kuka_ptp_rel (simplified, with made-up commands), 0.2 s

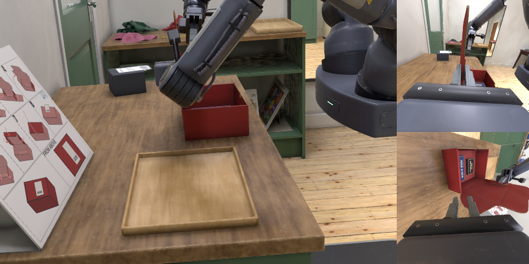R joints -6 40 -40 90 55 78 -52, 508 -215 165, 11 76 -64, -5 65 76, 22. L joints 10 57 -5 80 70 87 41, 545 71 181, 0 -100 1, -100 0 0, 7. Torso joints 489. Base. Camera 540 1277 407, -2 -95 -31, -100 4 -6

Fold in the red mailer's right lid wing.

R: PTP_REL {A1 5.09, A2 6.82, A3 2.64, A4 -12.20, A5 3.08, A6 10.70, A7 5.21}
L: PTP_REL {A1 -0.02, A2 -0.10, A3 0.00, A4 0.08, A5 0.00, A6 -0.01, A7 0.01}
L: GRIP(0.3)
